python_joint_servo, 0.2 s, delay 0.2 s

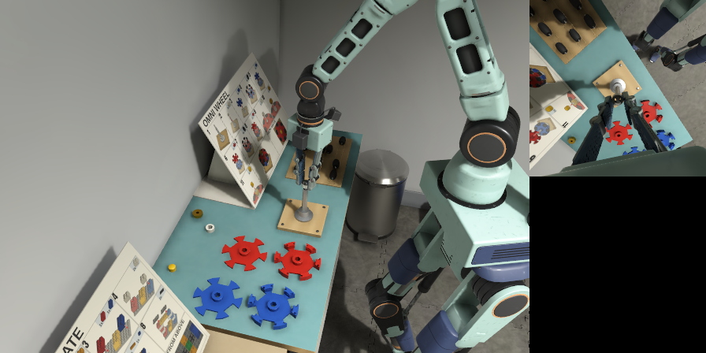R joints 33 23 6 125 -3 33 -70, 372 -180 144, 0 1 -100, -71 70 1, 23. Torso joints 409. Base. Camera 603 796 996, -10 -76 -65, -99 12 0
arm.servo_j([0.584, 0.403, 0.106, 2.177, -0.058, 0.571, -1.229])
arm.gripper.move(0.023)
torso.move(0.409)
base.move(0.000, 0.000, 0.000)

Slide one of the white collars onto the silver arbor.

arm.servo_j([0.559, 0.474, 0.085, 2.192, -0.084, 0.478, -1.194])
arm.gripper.move(0.000)
